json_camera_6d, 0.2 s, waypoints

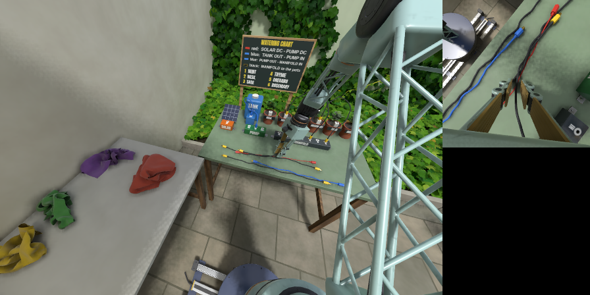R 384 33 981, -17 70 69, -22 -71 67, 26. Base. Camera 782, 0 -69 -73
{"arm": {"position": [0.384, 0.033, 0.981], "rotation": [-0.961, 0.035, -0.273, -0.215, -0.711, 0.669], "gripper": 0.026}, "base": [0.000, 0.000, 0.000]}

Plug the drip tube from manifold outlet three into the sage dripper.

{"arm": {"position": [0.385, 0.033, 0.981], "rotation": [-0.961, 0.035, -0.273, -0.216, -0.711, 0.669], "gripper": 0.001}, "base": [0.000, 0.000, 0.000]}
